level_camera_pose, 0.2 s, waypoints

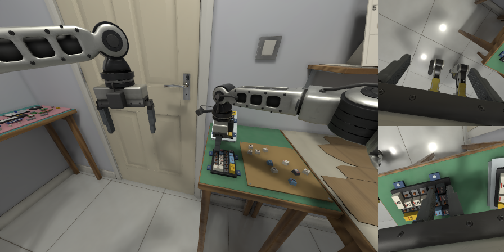R 116 316 411, 0 100 0, 24 0 97, 22. L -165 182 316, 0 100 0, 100 0 0, 110. Base. Camera 354, 0 48 88, 100 0 0
R529579353500600500524500597022 L459545329500600500600500500110 B500500500

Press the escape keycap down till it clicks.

hold
